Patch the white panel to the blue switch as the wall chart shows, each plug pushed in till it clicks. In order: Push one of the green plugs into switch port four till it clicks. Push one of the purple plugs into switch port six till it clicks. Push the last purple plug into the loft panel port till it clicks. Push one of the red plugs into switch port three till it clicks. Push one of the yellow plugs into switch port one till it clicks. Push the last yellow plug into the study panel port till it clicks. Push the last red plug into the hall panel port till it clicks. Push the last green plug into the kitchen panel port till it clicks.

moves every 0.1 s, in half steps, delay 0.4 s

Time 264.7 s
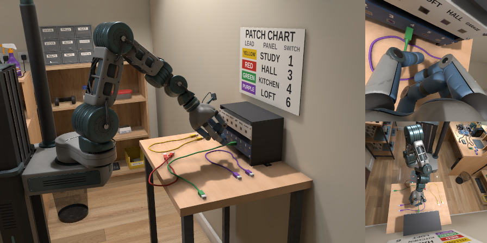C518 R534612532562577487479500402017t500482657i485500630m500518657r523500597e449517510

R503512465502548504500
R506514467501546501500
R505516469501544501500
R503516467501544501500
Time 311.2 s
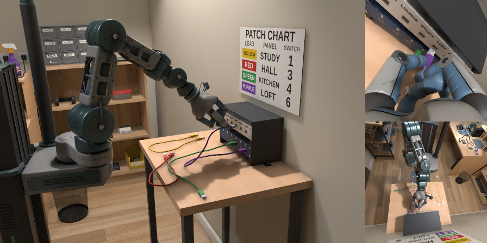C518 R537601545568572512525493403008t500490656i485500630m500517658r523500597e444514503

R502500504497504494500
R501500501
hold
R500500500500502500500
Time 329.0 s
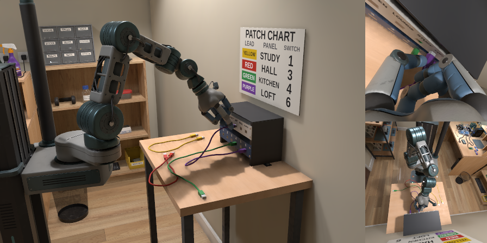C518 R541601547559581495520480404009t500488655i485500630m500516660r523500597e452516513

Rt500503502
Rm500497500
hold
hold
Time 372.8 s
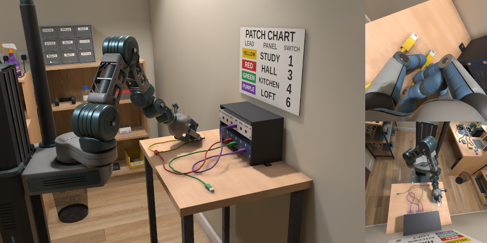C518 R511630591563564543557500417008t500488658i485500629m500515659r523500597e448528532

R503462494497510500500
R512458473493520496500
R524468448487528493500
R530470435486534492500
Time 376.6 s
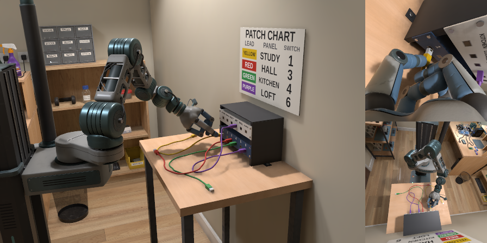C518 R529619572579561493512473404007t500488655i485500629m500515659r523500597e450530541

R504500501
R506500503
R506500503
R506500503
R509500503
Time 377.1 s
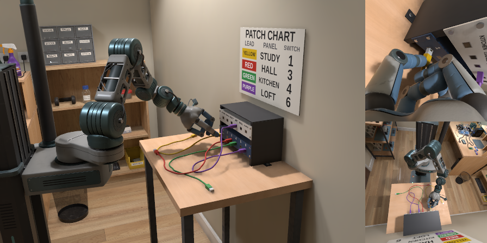C518 R529619573579561493512473404007t500488655i485500629m500515659r523500597e451530541

hold
hold
hold
R503502503499500499500
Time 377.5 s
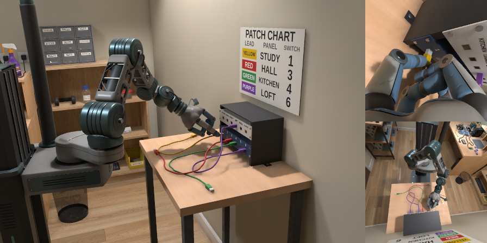C518 R530619573579561493512473404007t500489654i485500629m500515659r523500597e451531542

R506502503496502499500
R507502504
R509500503
hold
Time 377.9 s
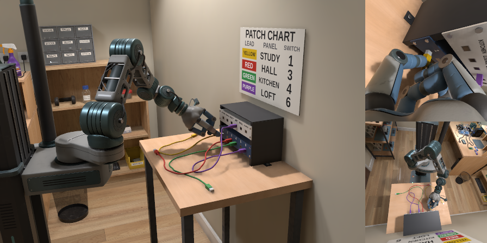C518 R531619573579561493512473404007t500489654i485500629m500515659r523500597e451531542

hold
hold
Rt500496500m500499500
Rt500494500m500499500
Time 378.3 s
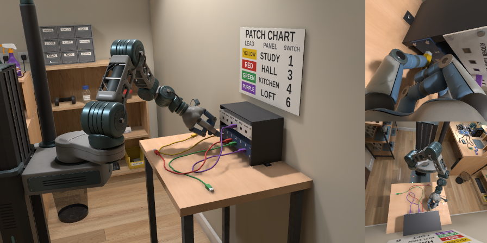C518 R531619573579560491511471405007t500489654i485500629m500515659r523500597e452532543

Rt500493500
Rm500499499
Rt500501500
Rt500504500
Rt500505500m500499499
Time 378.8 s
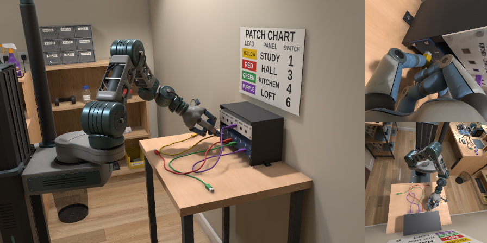C518 R532619573579560491511471405011t500485654i485500629m500515660r523500597e452532543

hold
Rt500503500
R500500500t500504500m500498500
Rt500504499m500497500
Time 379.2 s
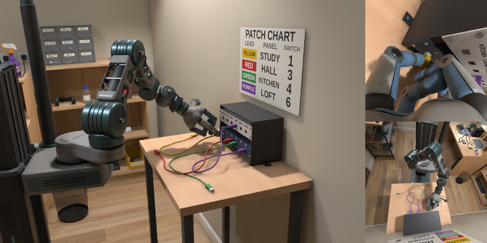C518 R532619573579560491511471405011t500485654i485500629m500515659r523500597e452532543

Rt500504498m500496500
Rm500494499
R499500499504498501500t500502497m500493498
R497502497507496504500
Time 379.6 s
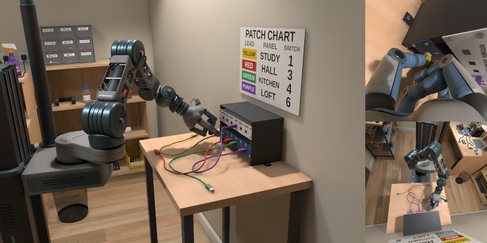C518 R532619574579560491511471405010t500487655i485500629m500516660r523500597e452532543

R497502494510494507500
R496502496509494508500
R494502495510492510500
R493502496510492510500
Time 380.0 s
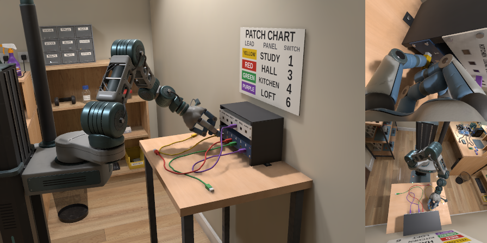C518 R532619574579560492512472405009t500488654i485500629m500516661r523500597e452531543

R494502495510492510500
R494502495509492511500
R494500495509492511500
R494500495510492510500
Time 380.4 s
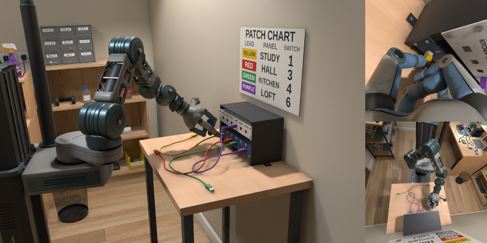C518 R531620573576564500517479404009t500487653i485500629m500515661r523500597e452528537

R496502496510492510500
R497502497510492510500t500497503m500503498
R497502497507492510500t500495505m500507500
R497500497507492510500t500494505m500510500
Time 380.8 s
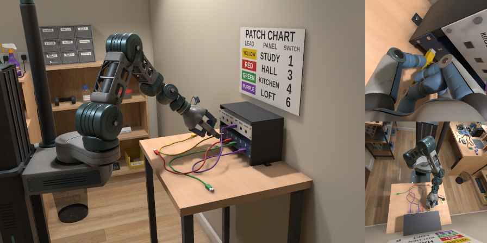C518 R530620572571569509524487404008t500488653i485500629m500514661r523500597e452525530

R498498496507494507500t500498502m500504500
Rt500499500m500500499
R500500500
Rt500499500m500498499
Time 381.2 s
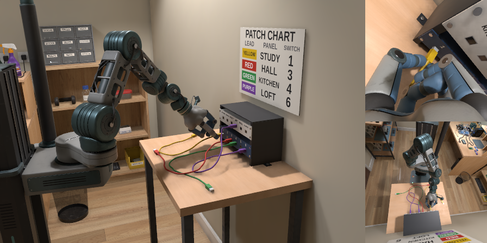C518 R529621572566573517530496405010t500486655i485500629m500515659r523500597e452523524

Rm500499499
Rt500509500m500489498
Rm500489498
hold
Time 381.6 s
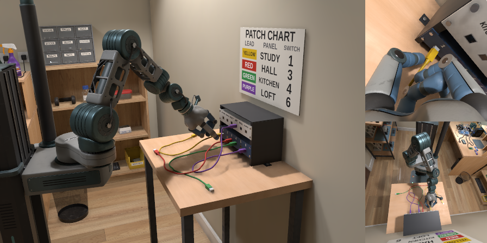C518 R528621571564574521532500405017t500483657i485500629m500519659r523500597e452523521

Rt500504499m500494498
Rt500507498m500491496
Rt500509496m500487494
Rt500511494m500484491
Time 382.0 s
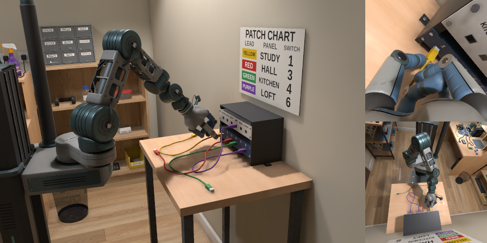C518 R528621571564574521532500405004t500489657i485500629m500512658r523500597e452523521

Rt500512492m500480488
Rt500513490m500479487
Rt500515489m500479487
R500500500
hold
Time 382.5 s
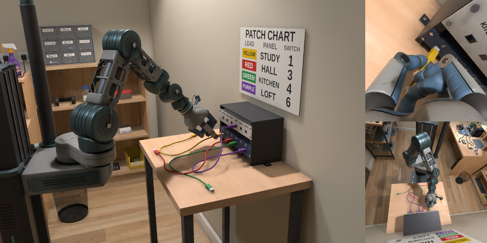C518 R528621571564574521532500405002t500490658i485500629m500512658r523500597e452523521

hold
R504500501
R509500503
R511500505
R516498507
R520498508
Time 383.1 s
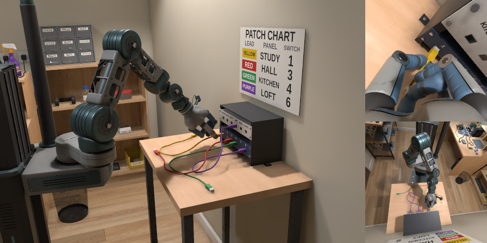C518 R528621571564574521532500405002t500489657i485500629m500510657r523500597e452523521

R524498509t500506500m500495499
R526500510t500509499m500493497
R529498510501500499500t500511498m500490496
R534500510t500512496m500486493
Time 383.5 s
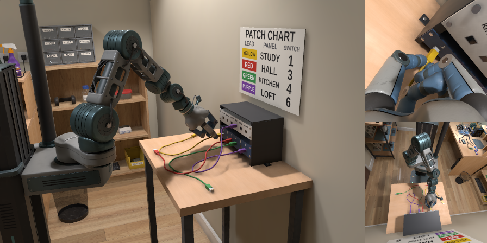C518 R529621572563575521532499405002t500489657i485500629m500510657r523500597e453523521

R539500511t500512495m500482491
R540500510t500512493m500480490
hold
R534500507
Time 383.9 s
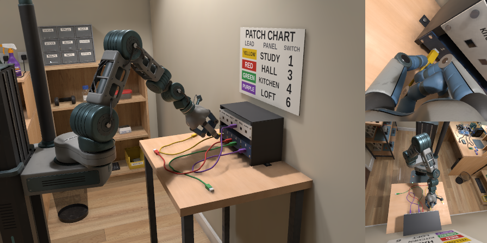C518 R529621572562576521533499406002t500491658i485500629m500513658r523500597e453523522

R527500506
R520502505
R510504501
R504504498
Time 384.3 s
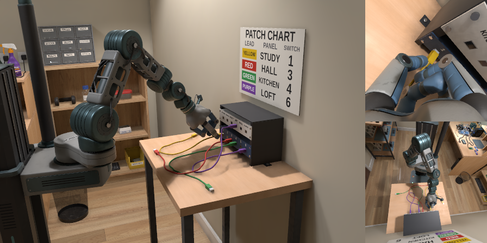C518 R530621572561576521533499406002t500492658i485500629m500513658r523500597e454523522

R503504497t500501498m500493497
R503504497t500502496m500489494
R501504499t500504494m500485491
Rt500507493m500484490
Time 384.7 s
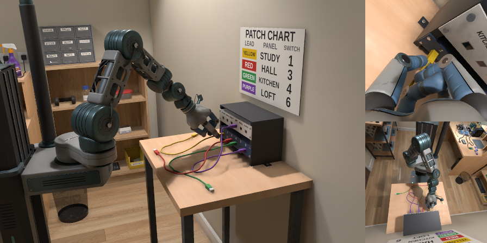C518 R530620573563575521533500405002t500491658i485500629m500512659r523500597e453523522

Rt500511493m500482489
Rt500515493m500481488
Rt500507494m500508500
Rt500505494m500510500
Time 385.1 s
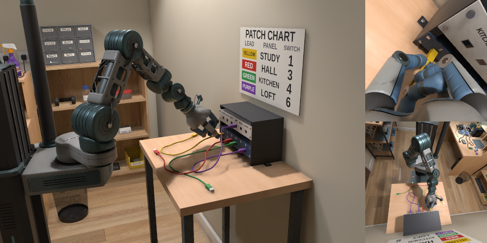C518 R530620572563575521532500405003t500488657i485500629m500510657r523500597e453523521

Rt500502495m500510500
Rt500495499m500510499
Rt500490505m500503500
Rt500494505m500499501
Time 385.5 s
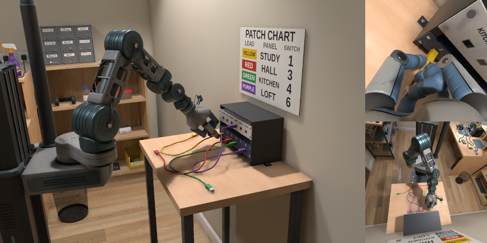C518 R530621572563574521532500405004t500490654i485500629m500513657r523500597e453523521

Rt500497504m500496501
hold
Rt500499501
hold
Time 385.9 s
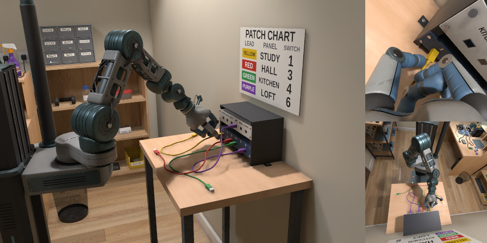C518 R530621572563575521532500405018t500484654i485500629m500522656r523500597e453523521

hold
R489482498
R474462495500498500500
R460442501501492499500
R454432511501484496500
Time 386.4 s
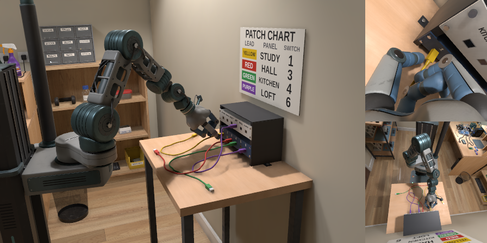C518 R530621572563575521532500405017t500482657i485500629m500518657r523500597e453523521

R449426529503474494500
R443430543504464493500
R435458552505458491500
R433494557507454493500
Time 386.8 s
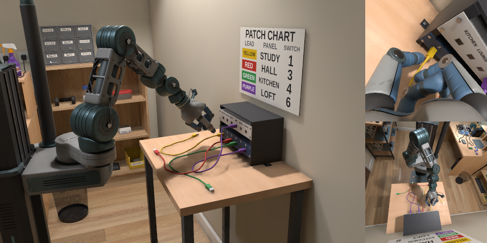C518 R524612572563574524536500407017t500482657i485500629m500518657r523500597e448519517

R438534554507456493500
R448562547505462494500e512514528
R462578535506472497500e521524542
R477578525504482498500
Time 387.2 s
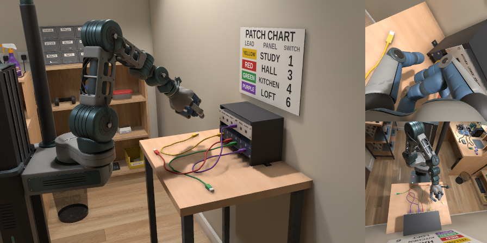C518 R511601582558569543559500419017t500482657i485500629m500518657r523500597e440515507

R491566516
R499548507
R500526503
hold
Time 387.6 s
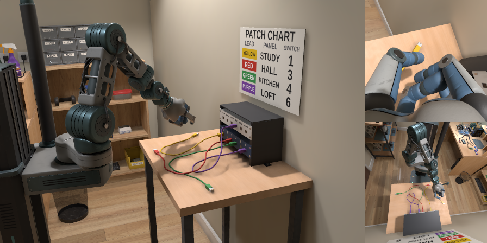C518 R501613592549565558577500436017t500482657i485500629m500518657r523500597e442517511

hold
hold
R510512512501498499500
R519524526
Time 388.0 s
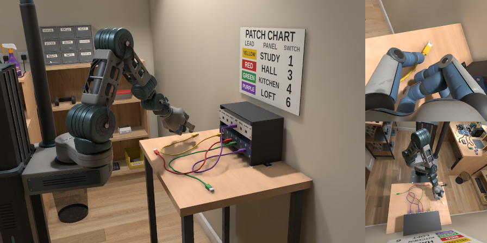C518 R501621593548565559578500438017t500482657i485500629m500518657r523500597e446521519

R525532535
R524530533
R518528522
R509522511
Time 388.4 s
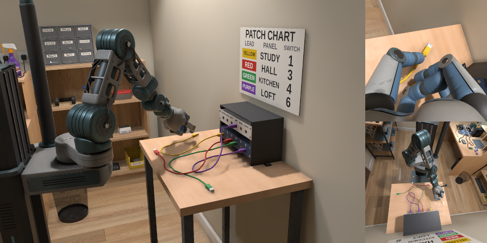C518 R502623595547564560579500438017t500482657i485500629m500518657r523500597e447522520

R503512503
hold
R500502500
hold
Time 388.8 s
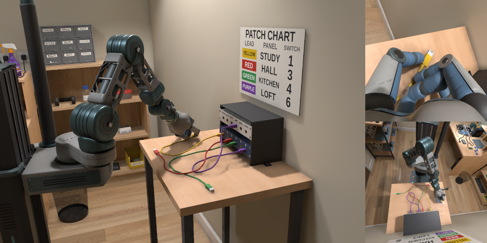C518 R507629601547564560579500438017t500482657i485500629m500518657r523500597e453527528

hold
Rt500506500m500494500
hold
hold
Rt500505500m500494500
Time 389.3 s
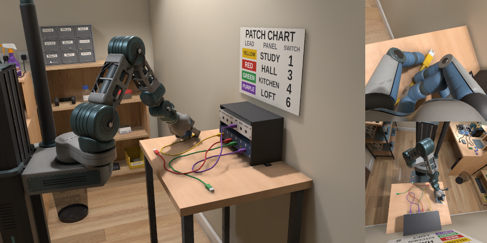C518 R507630601547564560579500438017t500482657i485500629m500518657r523500597e454528529

Rt500507499m500491499
Rt500508498m500488498
Rt500510495m500486495
R501502501501500501500t500511493m500484492
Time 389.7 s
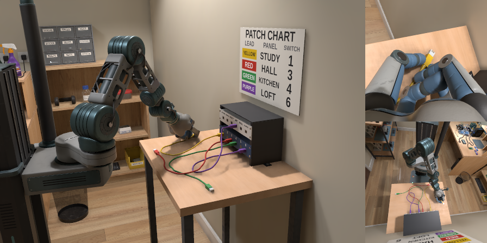C518 R507630601547564560579500438010t500486658i485500629m500515658r523500597e454528529

Rt500512490m500487492
hold
hold
hold
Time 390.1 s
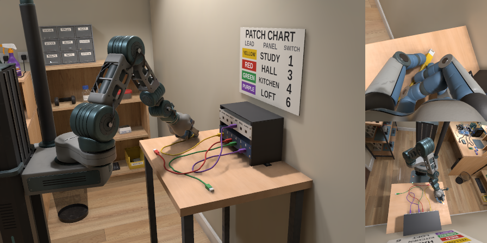C518 R507630601548564560579500438008t500487659i485500629m500514661r523500597e454528529

hold
R500486500500506500500
R500470500500510500500
R497462503500512500500
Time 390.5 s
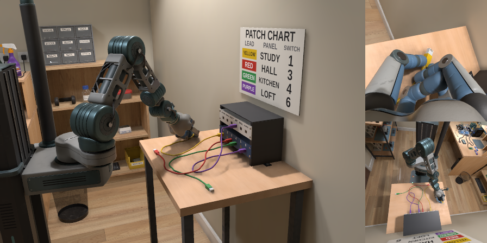C518 R507630601547564561579500438007t500489655i485500629m500515660r523500597e454528529

R499468501500512500500
R499480501
hold
hold
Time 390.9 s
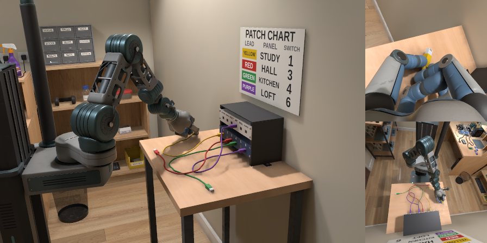C518 R507626601550564558576501435007t500490655i485500629m500516660r523500597e452526528

hold
R507488484501506493500
R513474468502512486500
R520462450502520480500
R523458437502524477500
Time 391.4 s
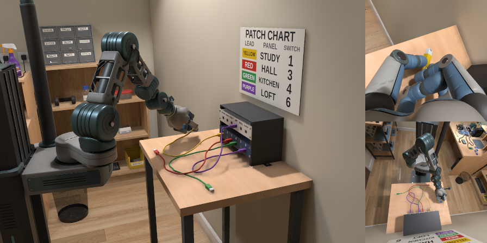C518 R507622601552564556573501432007t500490655i485500629m500516660r523500597e449524527

R526458431501528476500
R527464427498532479500
R530470427494536480500e485498516
R531474425492538482500e492502526
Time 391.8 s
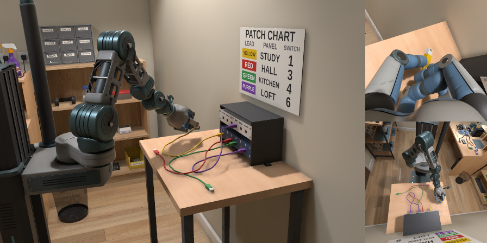C518 R510617593564557551565494424007t500490655i485500629m500516660r523500597e443523524

R533472430491536486500e499500521
R529470431490534490500e502496510
R529468437490532493500
R529468440489530498500
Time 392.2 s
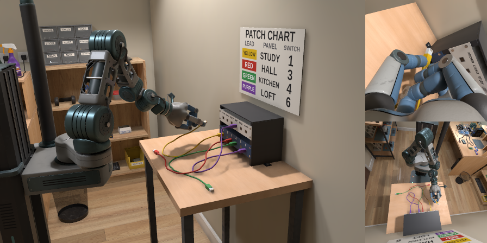C518 R515610579579549536548485414007t500490655i485500629m500516660r523500597e440522524

R529468442489528500500
R529470448489526503500
R531484466490522510500
R532496486494518519500
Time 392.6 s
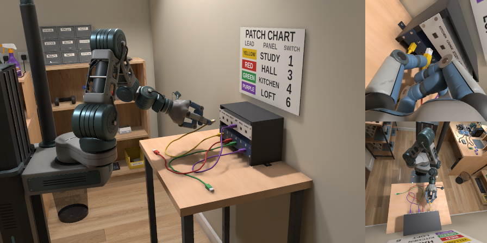C518 R521604565589544513525477406007t500490655i485500629m500516660r523500597e440522526

R530508500496512521500
R524512506496508521500
R520512508498506520500
R519510506498504517500
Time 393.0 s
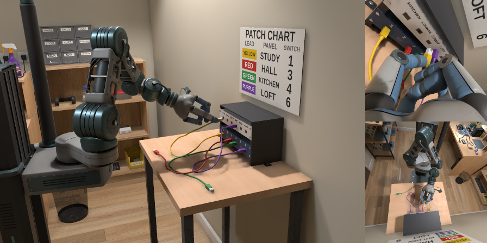C518 R527598554588547494509470405007t500490655i485500629m500516660r523500597e442520523

R511508505499502510500
hold
hold
R500498500
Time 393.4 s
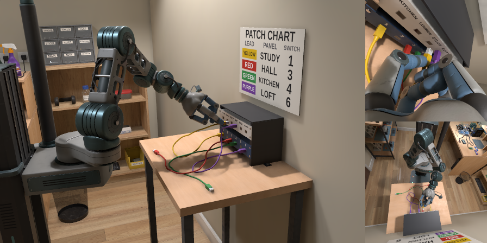C518 R533600554579560486507469405007t500490655i485500629m500516660r523500597e447520524

hold
R500498500501500499500
R501498501501498493500
R504498504500496492500
R506500503
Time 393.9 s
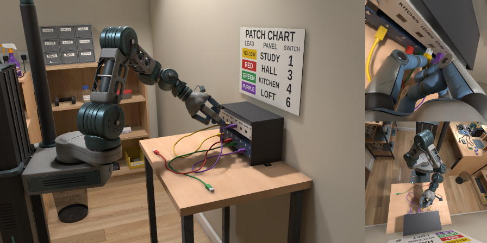C518 R534601554576563485507469405007t500490655i485500629m500516660r523500597e449520525

R506500503
hold
hold
hold
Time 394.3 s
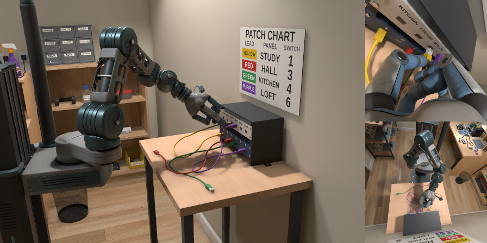C518 R535601555579560486508469405007t500490655i485500629m500516660r523500597e449520525

R501500499
R503500500
R504500501
R506500503
R506500503
R506500503
